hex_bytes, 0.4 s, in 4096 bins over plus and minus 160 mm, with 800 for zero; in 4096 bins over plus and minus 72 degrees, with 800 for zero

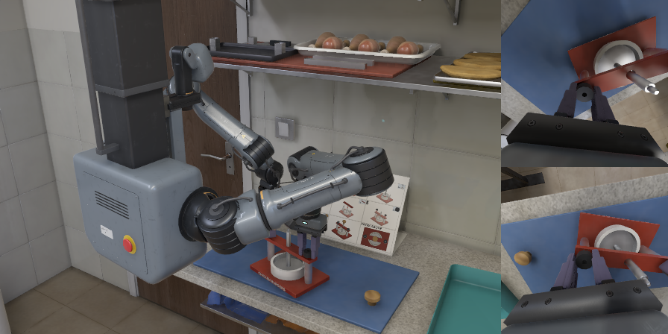R 147 816 1335, 0 100 0, -85 0 53, 30. L 38 816 1468, 0 100 0, 15 0 -99, 30. Base. Camera 951, -1 38 93, 100 3 0

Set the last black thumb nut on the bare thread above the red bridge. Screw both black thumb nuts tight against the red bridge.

8008008008017FF8DBC7A7FC7FB8037FD80E8DDC85800800800
